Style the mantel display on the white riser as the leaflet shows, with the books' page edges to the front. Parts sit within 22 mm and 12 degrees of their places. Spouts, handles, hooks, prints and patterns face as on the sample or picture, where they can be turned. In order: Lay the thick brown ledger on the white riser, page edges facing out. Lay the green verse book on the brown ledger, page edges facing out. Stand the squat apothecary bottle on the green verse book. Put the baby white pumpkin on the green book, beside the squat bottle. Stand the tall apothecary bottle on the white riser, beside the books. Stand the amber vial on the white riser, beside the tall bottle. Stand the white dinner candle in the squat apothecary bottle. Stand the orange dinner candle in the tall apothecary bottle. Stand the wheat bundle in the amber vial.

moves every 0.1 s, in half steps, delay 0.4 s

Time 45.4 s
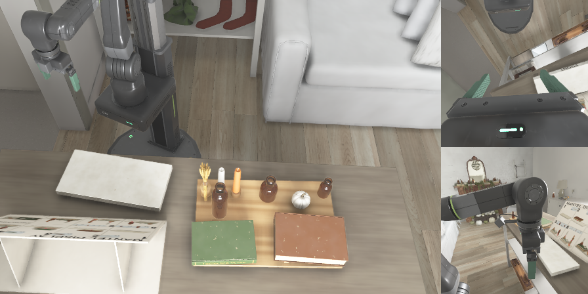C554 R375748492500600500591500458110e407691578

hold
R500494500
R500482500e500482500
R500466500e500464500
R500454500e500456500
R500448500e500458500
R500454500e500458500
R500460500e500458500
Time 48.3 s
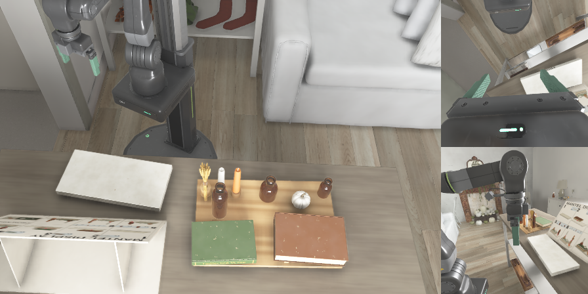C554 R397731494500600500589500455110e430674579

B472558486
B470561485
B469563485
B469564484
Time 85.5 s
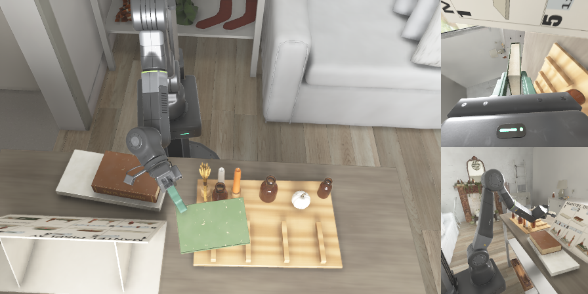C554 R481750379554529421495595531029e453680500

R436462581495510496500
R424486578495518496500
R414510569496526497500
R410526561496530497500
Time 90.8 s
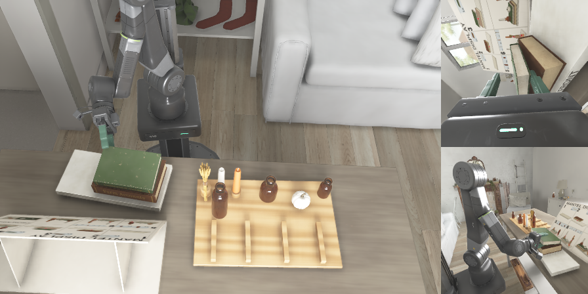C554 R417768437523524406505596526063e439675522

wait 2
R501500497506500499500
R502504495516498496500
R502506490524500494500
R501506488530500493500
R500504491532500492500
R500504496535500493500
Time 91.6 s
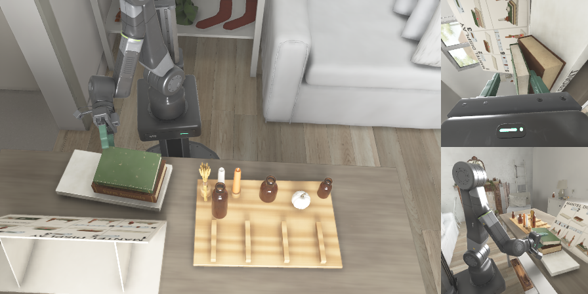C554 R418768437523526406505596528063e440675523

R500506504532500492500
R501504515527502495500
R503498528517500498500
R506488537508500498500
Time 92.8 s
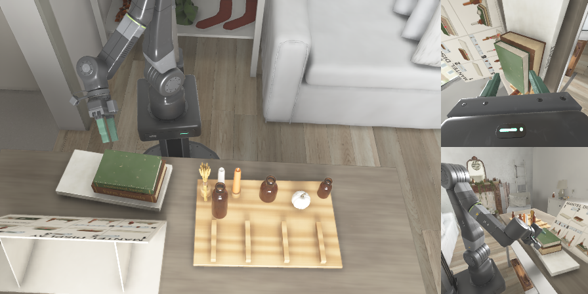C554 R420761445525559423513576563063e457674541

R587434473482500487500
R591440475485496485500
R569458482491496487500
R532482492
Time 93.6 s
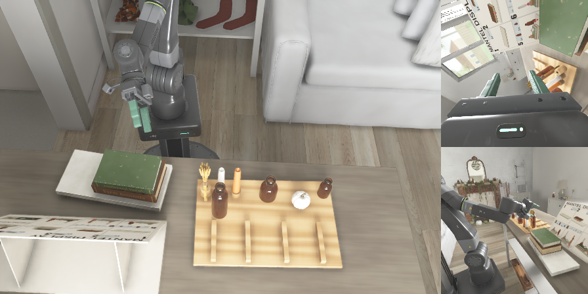C554 R450732433524537410523588543063e460678566

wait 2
R503500480501500493491
R509496457501502484500
R518490432501504477500
R529482417501506472500
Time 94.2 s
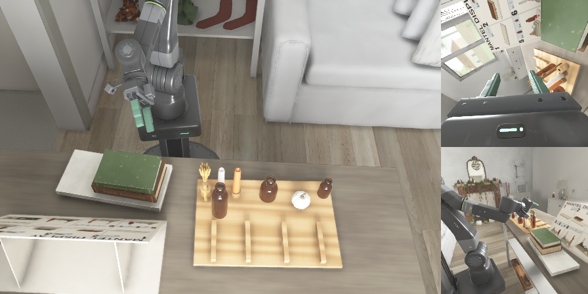C554 R452731433525536410524588542063e460678567

R541476415500510470500
R551470421501512472500
R564466433502512474500
R574466443505512475500
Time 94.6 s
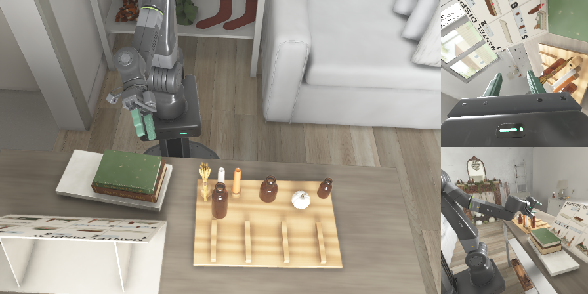C554 R455729422528533410536583542054e455676559

R583474461509512475500
R588480474515512476500
R593492488518512479500
R596504497524510481500
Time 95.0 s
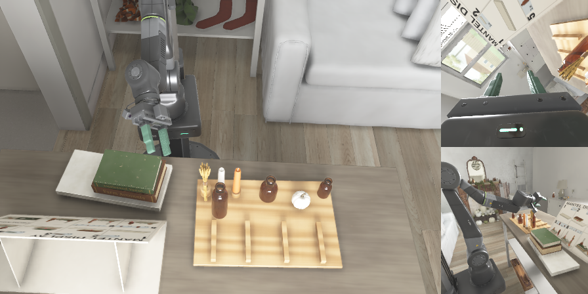C554 R465724407527529408554574540054e450674545

R597518508529506482500
R594532516533504485500
R588540522532504488500
R585546525533502490500
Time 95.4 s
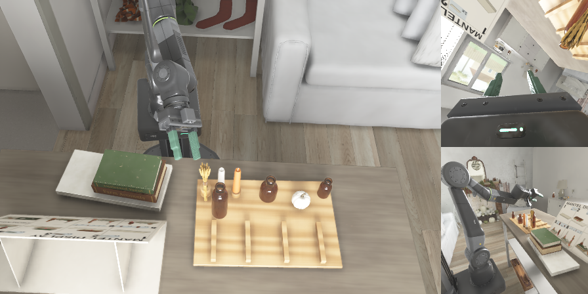C554 R487720400524537410571557542054e450673538

R582552527534500491500
R579560526536500495500
R576566528534502496500
R574568529535502498500
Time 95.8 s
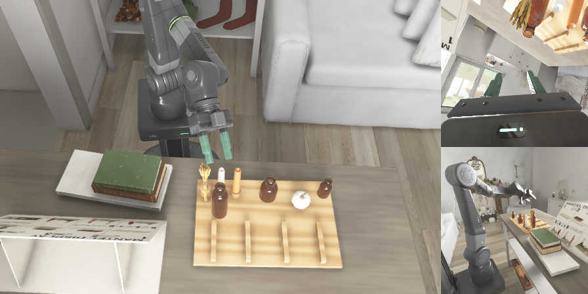C554 R507727404525554420578538550054e454674532

R569572529535502498500
R564576527533502499500
R556578525531502499500
R549574524530502500500
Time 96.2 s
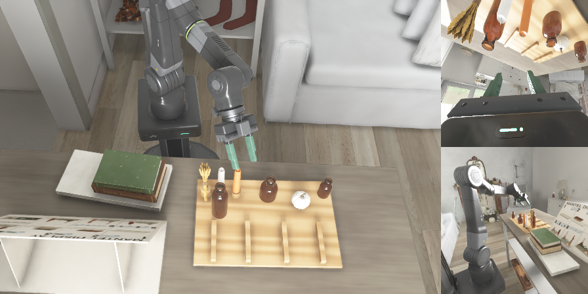C554 R525741410527572436580520557054e461675524

R536558517523502501500
R523540513516502501500
R509520509
hold
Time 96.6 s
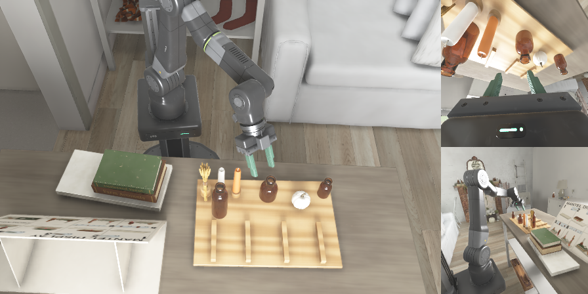C554 R537756415526584453581507558054e472678515

R496498502500500500500
hold
hold
R497506499502500499500
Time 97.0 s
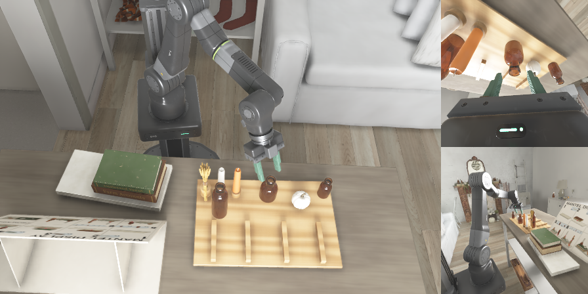C554 R544766418525590464582501558054e479680510

R499518498
R503526494
R506530490
R506526490
R503520494
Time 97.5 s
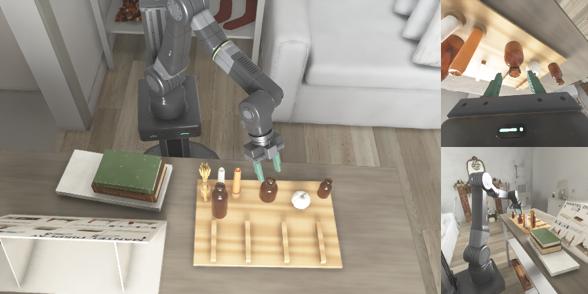C554 R543767418525590465582500558054e479681509

R501510497
hold
hold
hold
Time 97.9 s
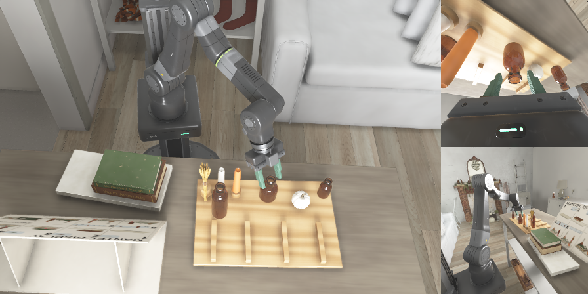C554 R545773416525590465582500558054e482682506

hold
R496496505
hold
R496496505
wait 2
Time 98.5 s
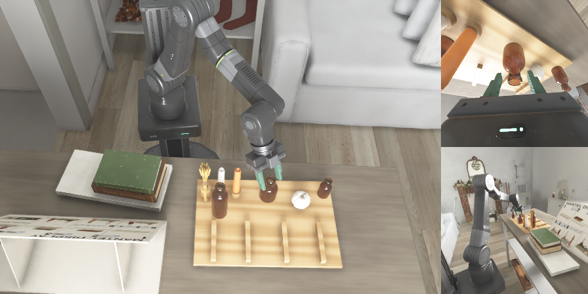C554 R545774415525590465582500558054e483683505

R498498501500500500464
hold
hold
hold
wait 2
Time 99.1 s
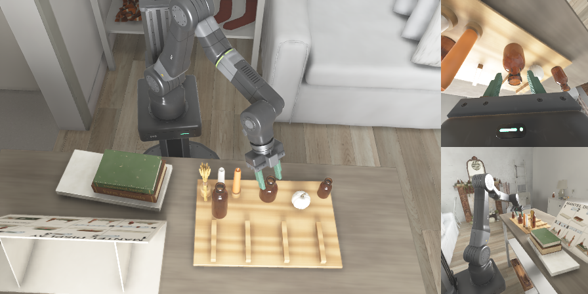C554 R545774416525590465582500558054e482683506

hold
hold
R493480508500502500500
R487460518500506500500
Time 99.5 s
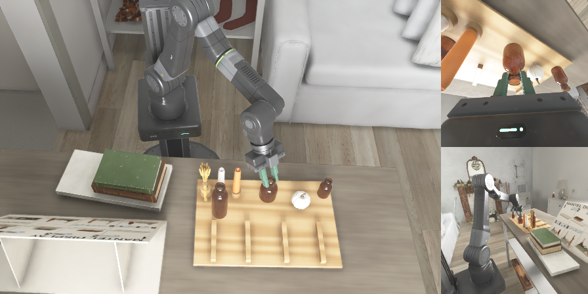C554 R545774416525590465582500558026e482683506

R471444540500516500500
R455442562500528500500
R440440572500532500500
R433442571500532500500
R426446566500534500500
R419448560500534500500
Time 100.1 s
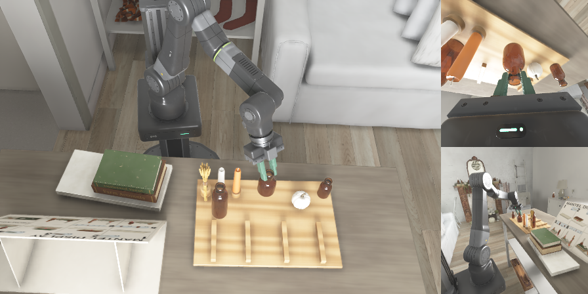C554 R543769418523590464584500555026e478680511

R411454553500534500500
R403460548500534500500
R398464538501534502500
R392470527503534501500
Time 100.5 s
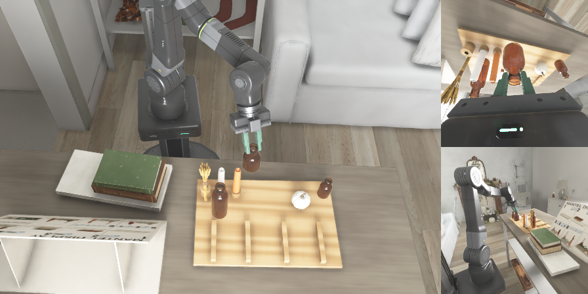C554 R528755435513590459595500530026e464675526

R388476515502534499500
R386482506500534500500
R385490492499536503500
R388496480501536502500
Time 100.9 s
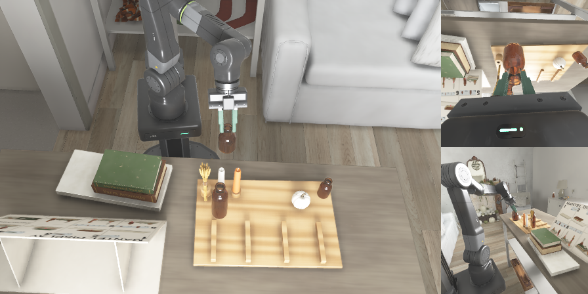C554 R508745445503590456600500505026e448673539

R390500467501534502500
R394504456501534502500
R400508446501534502500
R407512438498534501500
